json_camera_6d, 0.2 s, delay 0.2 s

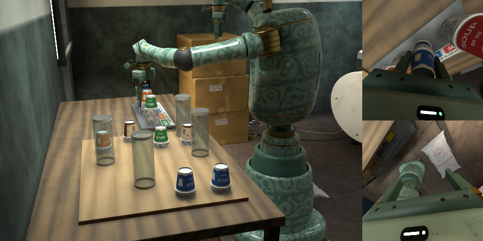R 197 -450 1959, 2 95 31, 26 -31 92, 110. L -167 -117 1707, 2 95 31, 56 -27 78, 56. Base. Camera 519, -2 -95 -31
{"right": {"position": [0.197, -0.450, 1.959], "rotation": [-0.966, -0.063, 0.250, 0.257, -0.308, 0.916], "gripper": 0.110}, "left": {"position": [-0.167, -0.117, 1.707], "rotation": [-0.827, -0.163, 0.539, 0.562, -0.269, 0.782], "gripper": 0.056}, "base": [0.000, 0.000, 0.000]}

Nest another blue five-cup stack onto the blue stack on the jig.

{"right": {"position": [0.197, -0.450, 1.959], "rotation": [-0.966, -0.064, 0.249, 0.257, -0.309, 0.916], "gripper": 0.110}, "left": {"position": [-0.167, -0.089, 1.715], "rotation": [-0.826, -0.161, 0.540, 0.563, -0.269, 0.781], "gripper": 0.069}, "base": [0.000, 0.000, 0.000]}
